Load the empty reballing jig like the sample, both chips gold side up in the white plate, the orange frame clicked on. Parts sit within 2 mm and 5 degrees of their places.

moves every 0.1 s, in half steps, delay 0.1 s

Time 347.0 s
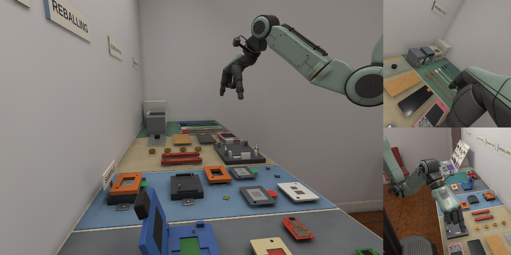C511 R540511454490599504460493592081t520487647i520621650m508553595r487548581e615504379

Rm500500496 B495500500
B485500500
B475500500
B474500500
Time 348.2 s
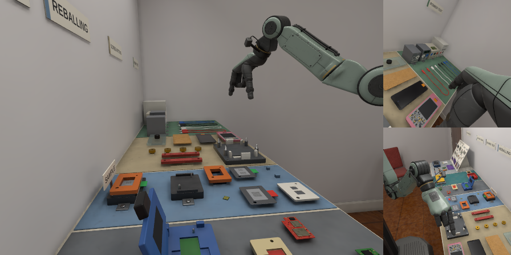C511 R549511456490599504460493592081t520487647i520621650m508552590r487548580e625504382

hold
hold
hold
R503504499
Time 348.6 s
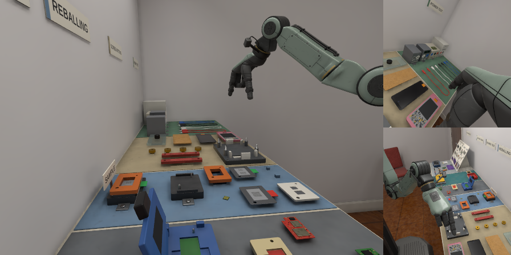C511 R549511456490599504460493592081t520487647i520621650m508552590r487548580e625504382

R500516500e500518500
R498534499e499536502
R500546500e500544500
R500552500e505544496
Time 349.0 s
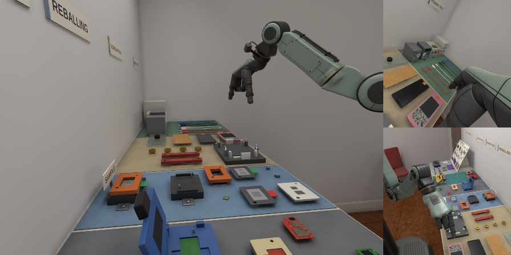C511 R549515456490599504460493592081t520487647i520621650m508552590r487548580e625508382

R502550501e504542498
R500542500e501542498
R500536500e499540502
R498538499e500540500
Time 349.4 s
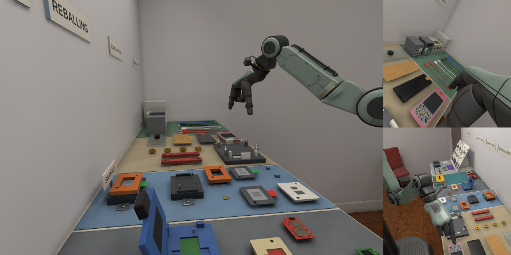C511 R549527456490599504460493592081t520487647i520621650m508552590r487548580e626518381

R500536500e499540502
R500526500e494538506
hold
hold
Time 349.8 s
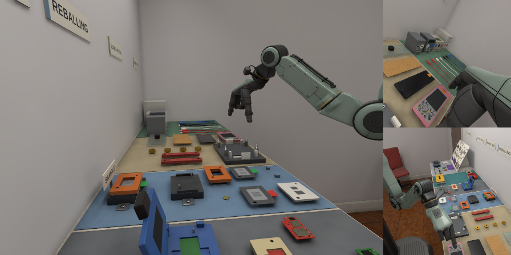C511 R549533456490599504460493592081t520487647i520621650m508552590r487548580e625526382

hold
hold
hold
R498500487500498500500t500502500i500499500
R494498474502494501500t500505501i500495500
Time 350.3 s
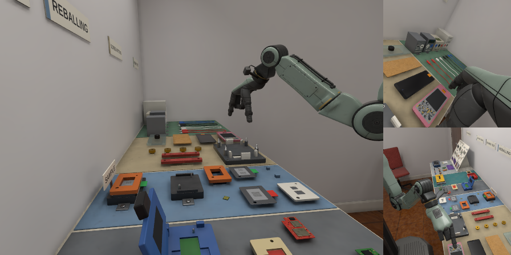C511 R549533456490599504460493592081t520487647i520621650m508552590r487548580e625527382

R492496454505490503500t500508501i500493500
R489494434507484504500t500510501i500494499
R485492413510478506500t500511500
R484490399514472508500t500511500i500495499
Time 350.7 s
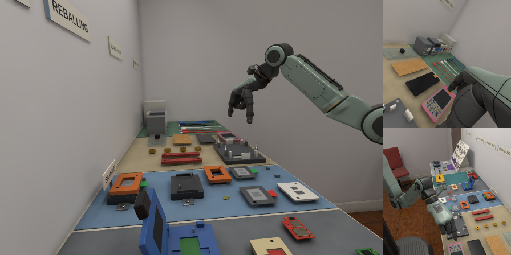C511 R547532446488599506454489588067t520496649i520611651m508552590r487548580e628529376

R488492395514468508500t500510500i500493500
R494492398514466508500t500509498i500491495
R499494401514466508500t500510492i500490490
R505494402512464507500t501511485i500494491
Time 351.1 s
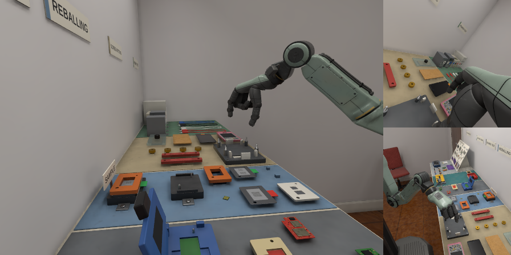C511 R545530427482597513438478576052t520507649i520604650m508552590r487548580e640532365

R510494405509462505500t500503494i500496492
R515494405506462501500t500501496i501497494
R519494410502462497500t500502496i499500500
R520494412498462492500t501507494i500498502m500500499r500500498
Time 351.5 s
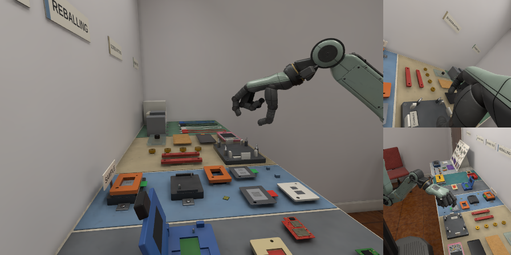C511 R546529406474595516422469554037t520517638i520594639m508552590r487548580e654533358

R520498415493464487500t500501497i500499498m501500500r500500499
R519504417491466483500t500502501i501496498m500500499
R518512419488466480500t500505501i501493497m500500497r500501497
R517518420488466480500t500499500i500501499m499500500r500500501
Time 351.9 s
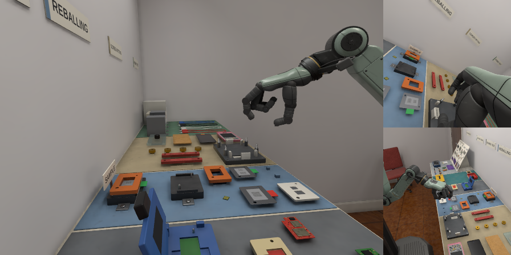C511 R551528384478597507407477528033t521521634i521592636m508553589r487548579e658533357

R513528420488468480500t500497499
R511538419487470479500m500500502
R510550418488470480500
R507560419489470482500
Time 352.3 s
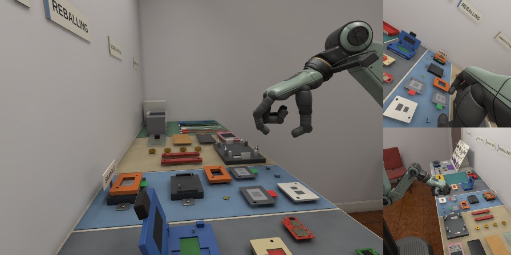C511 R556534366493600496400493506033t521520634i521592635m507552589r487548580e656533358

R504560429490476485500
R503554442493486492500
R500542459496494495500
R501530473
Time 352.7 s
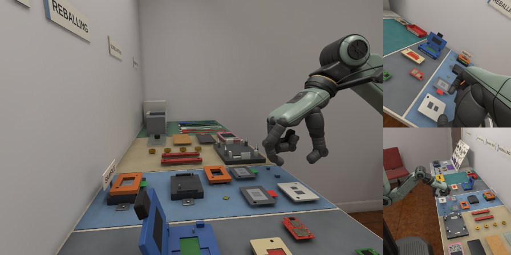C511 R557546350505599491401504489034t521520634i521593635m508553589r487548580e658533358

R502518485
R499508493499500502500
hold
hold
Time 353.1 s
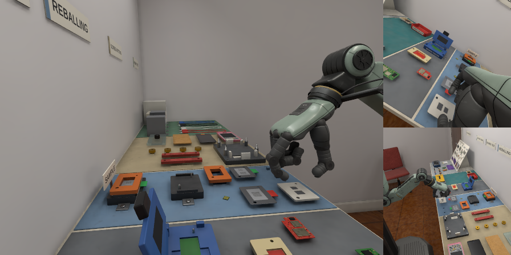C511 R558551346505599490401504488034t521520634i521593635m508553589r487548580e660533359

R500500500
hold
R500502500
R500508500
R499518502
R499528502500498500500
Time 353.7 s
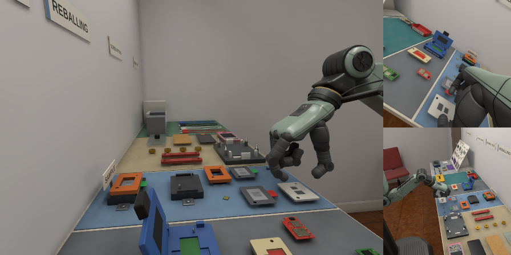C511 R558551346505599490401504488034t521520634i521593635m508553589r487548580e661533359

R499534502
R499530502
R499520502
R500512500
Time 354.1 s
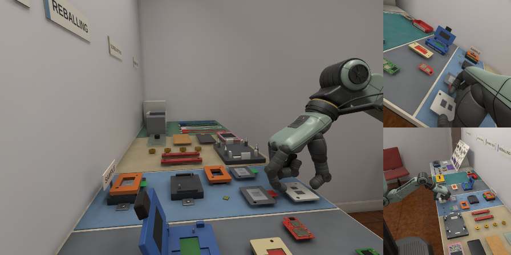C511 R557557346505599490401504487034t521520634i521593635m508553589r487548580e663532359

R500506500
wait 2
Rt501502496i501499497
Rt501505495i501496495
Rt501505496i501496496
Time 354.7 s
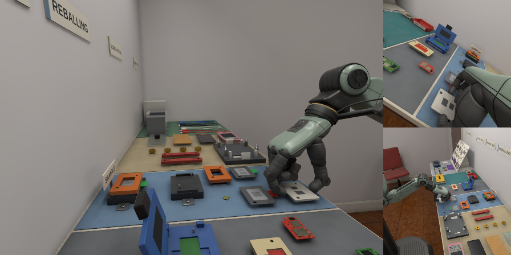C511 R557560347505599490401504487034t521520634i521592635m508553589r487548580e664532359

Ri501496498
Rt499498502i500501500
Rt499500502i500498500m500500499r500500498
Rt499503501i500495499m500500496r500500496
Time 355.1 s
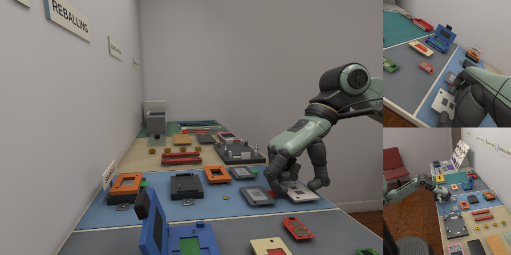C511 R557560347505599490401504487029t522523630i522589631m508553589r487548580e664532359

Ri500497499
Rt501503499m500500496r500500496
R502490501t501505496i501495498m500500496r500500497
R497478501m500500496r500500497
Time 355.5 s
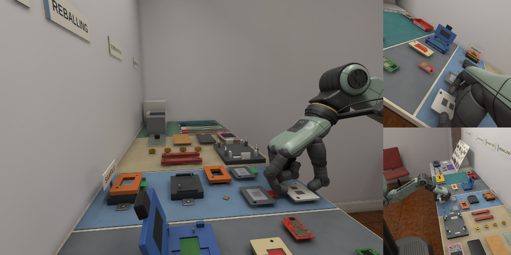C511 R557560347505599490401504487029t521523631i522589631m508553586r487548576e664532359

R483464502t501506497i501494498m500500496r500500497
R465456505t500506498i501493498m500500496r500501497
R435468509r500501497
R409486511m500500497r500501497
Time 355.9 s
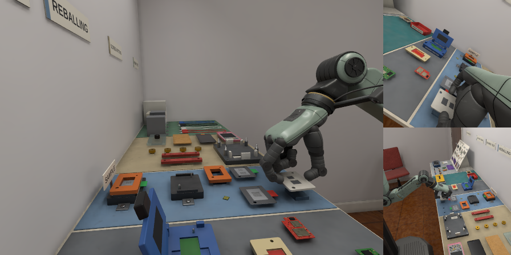C511 R555554347505599490401504487029t522523630i522590631m508553581r487548572e657533359

R396496513
R395498514m500501498r500501498
R398498514
R398498514
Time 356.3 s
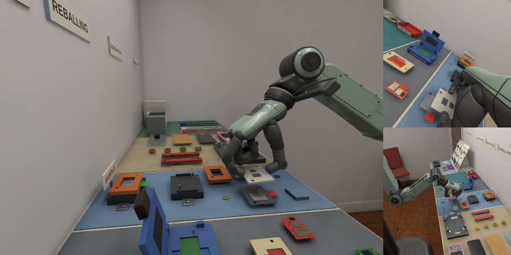C511 R532551350506599490401505487029t522523630i522590631m508553577r487550569e635532360

R396500513m500501499r499502499
R398500514
R411502512
R426504509501502503500
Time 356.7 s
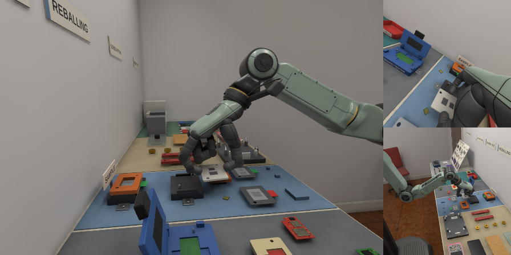C511 R510551353506599490401505487030t522523630i522590631m508554576r486552567e615526362

R450508506
R470512504
R486512501
R497510501
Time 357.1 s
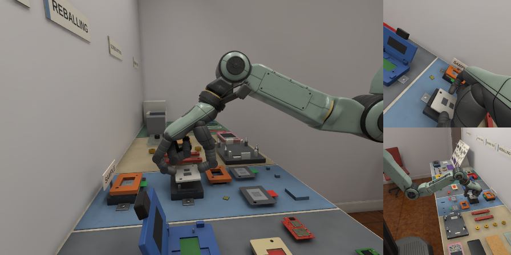C511 R498552354506599490401505488030t522523630i522590631m508555576r486552567e605522362

hold
hold
R500500500
hold
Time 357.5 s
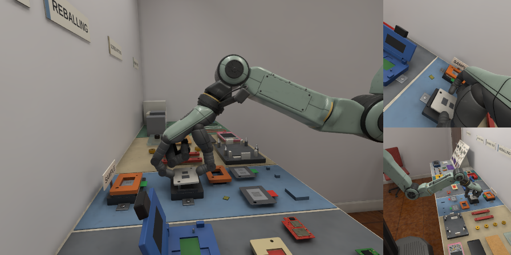C511 R497554354505599490401504488030t522523630i522589631m508555576r486552567e605522362

hold
R502502501493498505500
R503502502486498508500
R502504504490498506500
R500506500t499505499i501492497
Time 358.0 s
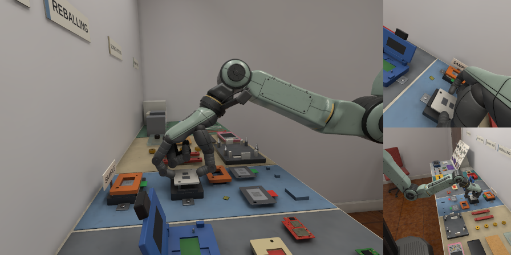C511 R497554354502599484401500487030t522523630i522589631m508555576r486552567e607523363

R500510500
R500510500
R500510500
R500510500
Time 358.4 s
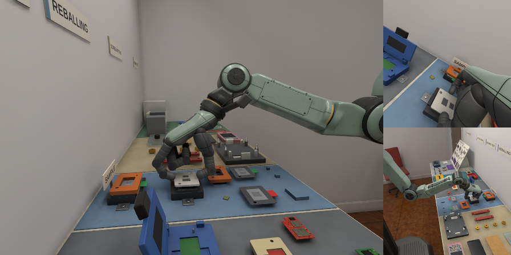C511 R497556354501599484401499486030t521523630i522589630m508555576r486552567e608523364

R500510500
R501508498
R501506498
R502502501
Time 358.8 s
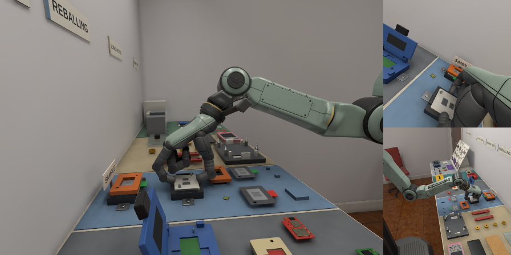C511 R497558354501599484401499486030t521523630i522589630m508555576r486552567e609523364

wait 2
Rt499504499i501494498
R500500500t500501500i500498500
R500498500t500500501i500501500
R500494500t500499502
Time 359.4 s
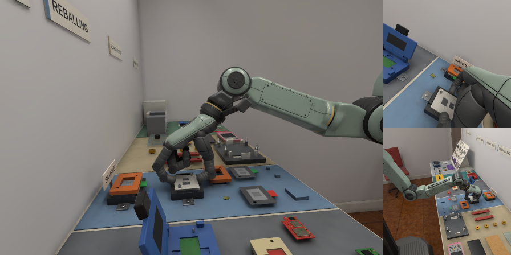C511 R497558354502599484401499487030t521523630i522589630m508555576r486552567e609523364

R500488500t499498502i499501501
R500482500t499498503i499503504m500499504r500498503
R500480500t499499501i499502504m500498508r501497507
R498480499500498500500t501502496i501498498m500498513r501497512
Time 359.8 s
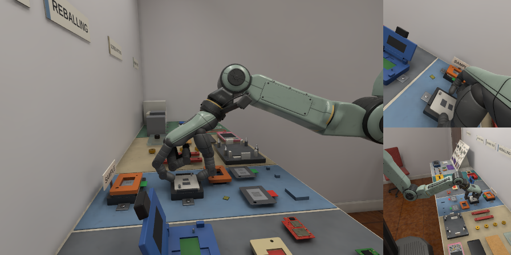C511 R497556354501599484401499486033t521521632i521591632m508554576r486552568e608523364

R492488491500490500500t502506496i502493497
R485496482502482501500t501509497i501490497
R479500477503472499500t500510499i501490500
R477500476503464499500i500495500
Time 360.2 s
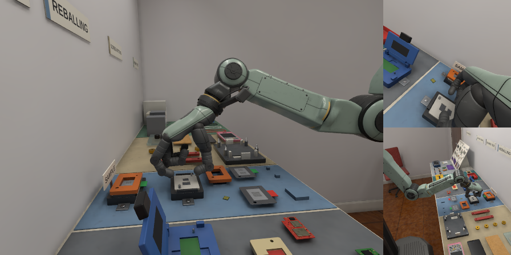C511 R496553353502599484402499481026t522525629i523587631m508552589r487548579e605522364

R476498477502462501500i501495500
R481498478502462501500t501504500i501496500
R481498478502464501500t501496499i501497499
R481498478502464504500t501499499i501495498m500500497r500500497
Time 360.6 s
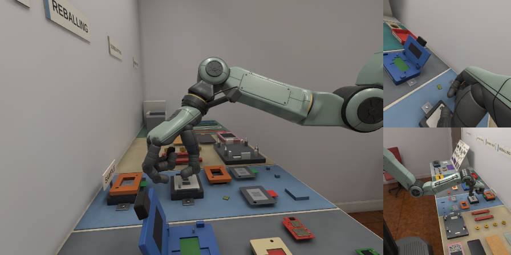C511 R491553347506599488412500453012t522534629i524578631m508552589r487549580e595516365

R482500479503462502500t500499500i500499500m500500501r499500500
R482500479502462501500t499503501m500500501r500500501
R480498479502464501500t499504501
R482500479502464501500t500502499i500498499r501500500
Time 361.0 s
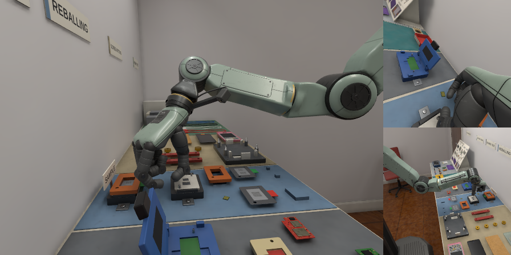C511 R487553342508599492429500430012t522533629i524575630m508552589r486548579e585508365

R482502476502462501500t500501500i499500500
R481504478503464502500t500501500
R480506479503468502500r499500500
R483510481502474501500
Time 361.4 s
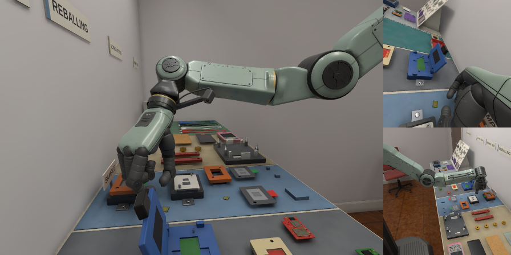C511 R483554338509600497451501413009t522536629i524575630m508552589r487548579e574497364

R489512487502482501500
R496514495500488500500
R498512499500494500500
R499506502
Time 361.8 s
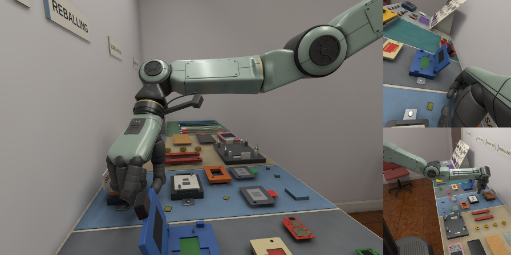C511 R480556335509600499466502406009t522536629i523576631m508552590r486548579e566486362

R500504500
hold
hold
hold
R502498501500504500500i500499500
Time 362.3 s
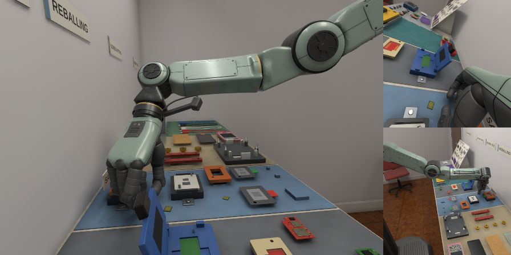C511 R480557335509600499466502406009t522536629i523576631m508552590r486548579e565485362

R502496501500510500500t500503499i500497499m500500499r500500499
R503498502500516500500t500501500i500499500m500501500r500500501
R506496501500522500500t500501499i500499499r501500500
R511498501500530500500t500500501i500501500m500500501r500500501
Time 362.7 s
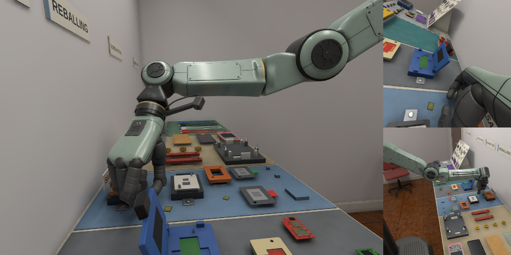C511 R481557335509600498460502408006t522538629i524574630m508552589r486548579e568490362

R511498501500536500500t500500501
R511500501500538500500t500500501
R511500501500538500500t500500499
R511500501500538500500t500500499
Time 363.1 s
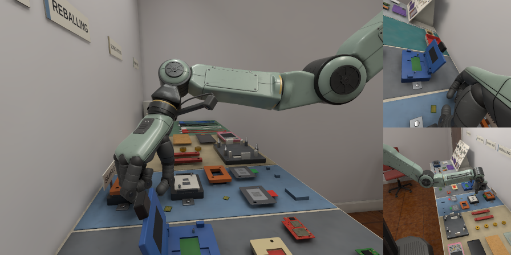C511 R483556335508600496438502422007t522538629i524575630m508552590r486548580e579502361

R508500502500538500500
R508500502500536500500
R511500501500536500500
R511502501502538501500
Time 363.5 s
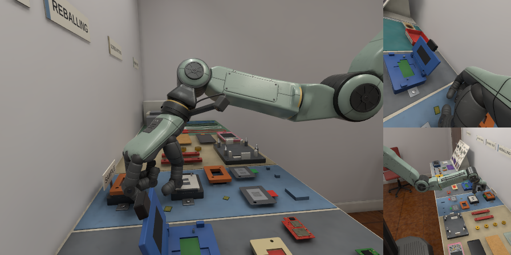C511 R485556336507600494418502443007t522538628i524575630m508552590r486548580e588511360

R511502501502538501500
R509500500500538500500
R508500502500538500500
R511502501500538500500
